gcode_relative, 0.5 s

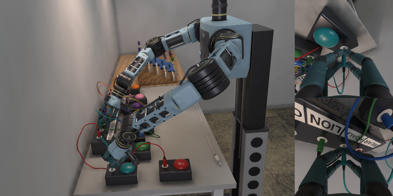R 614 16 117, 53 33 -78, -51 86 1, 0, tips 19 -5 130, 19 8 131, -19 13 131, -19 -13 131. L 531 331 96, 40 -38 -84, 70 71 1, 0, tips 19 7 130, 19 -7 130, -19 -13 131, -19 13 132. Base. Camera 355 1197 705, 3 -92 -38, -100 0 -8

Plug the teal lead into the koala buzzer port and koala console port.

T1 G91 G1 X0.1 Y0.3 Z-4.1 A0.0 B0.0 C0.0 S17.1
T1 M100 (thumb) 0.0 -13.4 1.0
T1 M100 (index) 0.0 12.7 0.9
T1 M100 (middle) 0.0 8.9 1.7
T1 M100 (ring) 0.0 -9.0 1.8
T2 G91 G1 X0.6 Y0.1 Z-3.4 A0.0 B0.0 C0.0 S16.9
T2 M100 (thumb) 0.0 11.9 1.2
T2 M100 (index) 0.0 -13.7 2.5
T2 M100 (middle) 0.0 -10.1 2.1
T2 M100 (ring) 0.0 10.2 2.0
